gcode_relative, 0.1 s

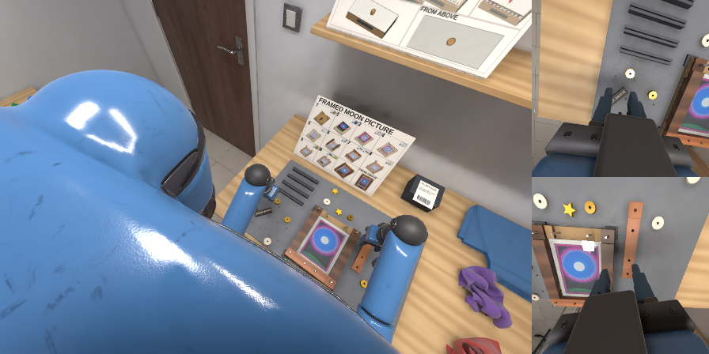R 440 -104 138, 8 3 -100, 34 -94 0, 41. L 348 280 124, 24 2 -97, 16 -99 2, 30. Base. Camera 80 46 862, 38 35 -86, 68 -74 0

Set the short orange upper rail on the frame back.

T1 G91 G1 X8.6 Y-5.5 Z-9.5 A-0.3 B1.0 C-3.7 S40.7
